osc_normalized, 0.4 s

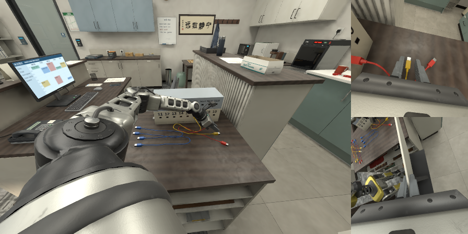R 452 -323 330, 4 58 -82, 77 -54 -35, 4. L 589 369 53, 61 -40 -68, -54 -84 0, 28. Base. Head 55 35. Camera 91 72 502, 47 67 -57, 82 -57 0

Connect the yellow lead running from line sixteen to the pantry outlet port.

[0.000, 0.000, 0.000, 0.000, 0.000, 0.000, 1.00, 0.001, 0.000, -0.012, 0.000, 0.000, 0.000, 0.49, 0.000, 0.000, 0.000, 0.000, 0.000]
